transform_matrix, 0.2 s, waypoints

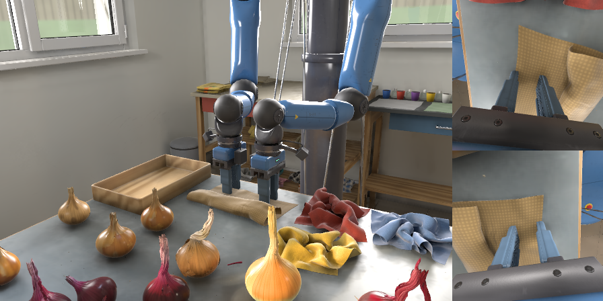R 450 -23 13, 0 0 -100, -100 -2 0, 30. L 456 101 14, 0 0 -100, 100 3 0, 30. Base. Camera 1262 589 452, -75 -58 -31, -60 80 -3
right matrix: 0.017 -1.000 -0.003 0.450 -1.000 -0.017 0.002 -0.023 -0.002 0.003 -1.000 0.013; gripper: 0.030
left matrix: -0.027 1.000 0.002 0.456 1.000 0.027 0.001 0.101 0.001 0.002 -1.000 0.014; gripper: 0.030
base: 0.000 0.000 0.000

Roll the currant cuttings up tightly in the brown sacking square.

right matrix: 0.017 -1.000 -0.006 0.451 -1.000 -0.017 0.002 -0.023 -0.002 0.006 -1.000 0.010; gripper: 0.026
left matrix: -0.027 1.000 0.003 0.457 1.000 0.027 0.001 0.101 0.001 0.003 -1.000 0.011; gripper: 0.025
